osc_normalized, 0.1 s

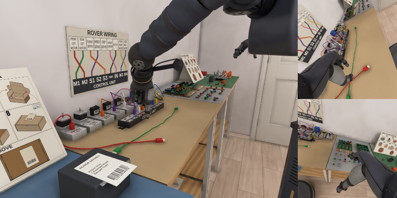R 466 -274 290, -13 32 -94, 92 39 0, 96, tips 15 -12 123, 21 106 124, 4 106 125, -13 107 122, -28 104 102. L 154 501 117, 0 -3 -100, -93 37 -1, 16, tips 15 -25 124, 15 -69 126, 7 -44 74, -10 -40 66, -21 -39 59. Base. Camera -440 760 335, 88 -39 -25, -40 -92 2

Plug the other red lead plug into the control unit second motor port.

[0.000, 0.000, 0.000, 0.000, 0.000, 0.000, -1.00, 0.000, 0.000, 0.000, 0.000, 0.000, 0.000, 0.000, 0.000, 0.000, 0.000, 0.000, 0.000, 0.000, 0.000, 0.000, -0.020, -0.046, -0.094, -0.051, 0.023, 0.032, 0.66, 0.000, 0.000, 0.000, 0.000, 0.000, 0.000, 0.000, 0.000, 0.000, 0.000, 0.000, 0.000, 0.000, 0.000, 0.000, 0.000, 0.000, 0.000]
